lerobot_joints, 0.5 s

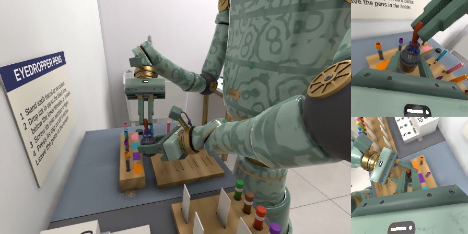R joints 17 -2 -19 107 77 -116 -9, 411 7 153, 12 66 -74, 99 -17 0, 12. L joints 56 32 -115 105 -31 -56 -54, 410 15 81, 71 -62 -34, -65 -76 1, 46. Torso joints 451. Base. Camera 451 496 367, -23 -89 -39, -97 25 0
{"right_j1.pos": 17.0, "right_j2.pos": -1.6, "right_j3.pos": -19.5, "right_j4.pos": 106.7, "right_j5.pos": 77.5, "right_j6.pos": -115.9, "right_j7.pos": -9.2, "right_grip.pos": 11, "left_j1.pos": 56.5, "left_j2.pos": 32.4, "left_j3.pos": -115.0, "left_j4.pos": 105.2, "left_j5.pos": -30.9, "left_j6.pos": -55.7, "left_j7.pos": -53.7, "left_grip.pos": 42, "t1.pos": 451.1, "forward.pos": 0.0, "left.pos": 0.0, "turn_left.pos": 0.0}

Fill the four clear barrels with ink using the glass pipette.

{"right_j1.pos": 17.0, "right_j2.pos": -1.4, "right_j3.pos": -19.4, "right_j4.pos": 106.8, "right_j5.pos": 77.7, "right_j6.pos": -116.0, "right_j7.pos": -9.1, "right_grip.pos": 10, "left_j1.pos": 56.5, "left_j2.pos": 32.4, "left_j3.pos": -115.0, "left_j4.pos": 105.2, "left_j5.pos": -31.0, "left_j6.pos": -55.8, "left_j7.pos": -53.7, "left_grip.pos": 33, "t1.pos": 451.1, "forward.pos": 0.0, "left.pos": 0.0, "turn_left.pos": 0.0}
